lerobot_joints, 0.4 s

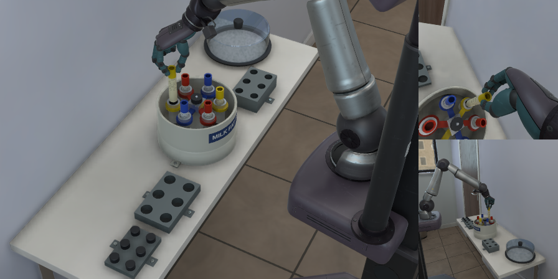R joints 4 28 -8 95 -129 -45 93, 587 16 245, 1 1 -100, 72 69 1, 12, tips 15 32 124, 24 59 125, 6 60 125, -10 43 56, -22 41 51. Torso joints 716. Base. Camera -320 1060 1365, 43 -56 -71, -80 -60 0
{"j1.pos": 3.8, "j2.pos": 28.1, "j3.pos": -7.5, "j4.pos": 94.9, "j5.pos": -129.2, "j6.pos": -44.7, "j7.pos": 93.0, "grip.pos": 13, "thumb_x.pos": 15.1, "thumb_y.pos": 32.4, "thumb_z.pos": 123.9, "index_x.pos": 23.8, "index_y.pos": 59.3, "index_z.pos": 125.4, "middle_x.pos": 5.7, "middle_y.pos": 59.7, "middle_z.pos": 124.9, "ring_x.pos": -10.0, "ring_y.pos": 43.1, "ring_z.pos": 56.0, "little_x.pos": -21.5, "little_y.pos": 41.3, "little_z.pos": 51.1, "t1.pos": 716.4, "forward.pos": 0.0, "left.pos": 0.0, "turn_left.pos": 0.0}

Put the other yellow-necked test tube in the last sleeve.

{"j1.pos": 6.5, "j2.pos": 31.8, "j3.pos": -3.7, "j4.pos": 97.0, "j5.pos": -125.7, "j6.pos": -39.9, "j7.pos": 87.2, "grip.pos": 0, "thumb_x.pos": 15.1, "thumb_y.pos": 48.4, "thumb_z.pos": 119.0, "index_x.pos": 22.0, "index_y.pos": 50.2, "index_z.pos": 122.3, "middle_x.pos": 6.3, "middle_y.pos": 52.9, "middle_z.pos": 122.0, "ring_x.pos": -10.2, "ring_y.pos": 43.4, "ring_z.pos": 55.7, "little_x.pos": -21.5, "little_y.pos": 42.3, "little_z.pos": 51.1, "t1.pos": 716.5, "forward.pos": 0.0, "left.pos": 0.2, "turn_left.pos": 0.0}
